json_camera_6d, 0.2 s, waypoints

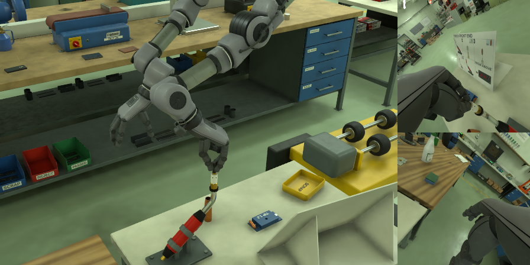R -204 18 1399, 0 87 49, -88 23 -41, 96, tips 15 -12 123, 26 105 124, 5 106 125, -16 106 122, -40 102 103. L 39 90 1179, -1 88 48, -99 5 -11, 0, tips 15 -40 123, 21 -55 125, 5 -41 121, -12 -43 56, -28 -40 51. Camera 1685, 0 -87 -49
{"right": {"position": [-0.204, 0.018, 1.399], "rotation": [0.470, 0.434, -0.769, -0.883, 0.227, -0.412], "gripper": 0.096, "thumb": [0.015, -0.012, 0.123], "index": [0.026, 0.105, 0.124], "middle": [0.005, 0.106, 0.125], "ring": [-0.016, 0.106, 0.122], "little": [-0.040, 0.102, 0.103]}, "left": {"position": [0.039, 0.090, 1.179], "rotation": [0.126, 0.480, -0.868, -0.992, 0.053, -0.115], "gripper": 0.000, "thumb": [0.015, -0.040, 0.123], "index": [0.021, -0.055, 0.125], "middle": [0.005, -0.041, 0.121], "ring": [-0.012, -0.043, 0.056], "little": [-0.028, -0.040, 0.051]}}

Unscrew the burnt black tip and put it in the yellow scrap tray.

{"right": {"position": [-0.204, 0.018, 1.399], "rotation": [0.469, 0.434, -0.769, -0.883, 0.227, -0.411], "gripper": 0.096, "thumb": [0.015, -0.012, 0.123], "index": [0.026, 0.105, 0.124], "middle": [0.005, 0.106, 0.125], "ring": [-0.016, 0.106, 0.122], "little": [-0.040, 0.102, 0.103]}, "left": {"position": [0.040, 0.089, 1.180], "rotation": [0.126, 0.486, -0.865, -0.992, 0.057, -0.112], "gripper": 0.000, "thumb": [0.016, -0.046, 0.121], "index": [0.021, -0.052, 0.125], "middle": [0.005, -0.040, 0.120], "ring": [-0.012, -0.043, 0.056], "little": [-0.027, -0.039, 0.051]}}
